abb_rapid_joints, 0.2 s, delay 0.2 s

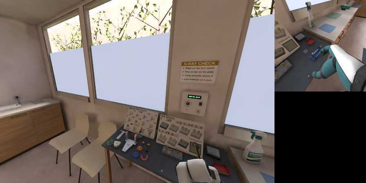R joints 17 2 103 -34 -91 99, 511 -347 200, 58 1 -82, -10 -99 -9, 71, tips 15 3 124, 24 88 125, 6 91 125, -10 40 66, -22 39 60. Torso joints 458. Base. Head 3 13. Camera 84 2 772, 97 5 -23, 6 -100 0
MoveAbsJ [17.4,1.9,102.7,-34.1,-90.8,99.5], vmax, fine, tool0;
g_MoveTo 71.4;
Set_thumb [15.0,3.2,124.5];
Set_index [23.9,87.9,125.3];
Set_middle [5.8,91.4,125.4];
Set_ring [-9.6,39.9,66.1];
Set_little [-21.6,39.4,59.8];
Set_torso [457.7];
Set_base [0.0,0.0,0.0];
Set_head [3.2,13.4];

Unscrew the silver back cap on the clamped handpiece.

MoveAbsJ [21.1,5.8,94.4,-29.9,-90.6,95.3], vmax, fine, tool0;
g_MoveTo 35.3;
Set_thumb [15.1,21.2,124.4];
Set_index [23.7,67.4,125.4];
Set_middle [5.8,71.2,125.4];
Set_ring [-9.6,39.9,65.9];
Set_little [-21.5,39.4,59.7];
